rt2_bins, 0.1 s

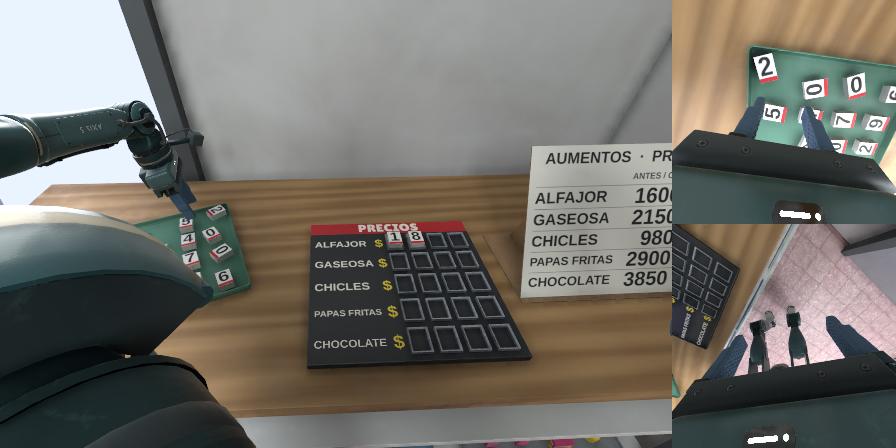R 396 -129 273, 0 0 -100, 0 -100 0, 110. L 330 682 70, 18 -11 -98, -54 -84 -1, 52. Base. Head 40 40. Camera 94 55 508, 59 49 -64, 64 -77 0

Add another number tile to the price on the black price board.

0 128 128 128 128 128 128 0 125 132 126 127 128 129 135 128 128 128 128 128
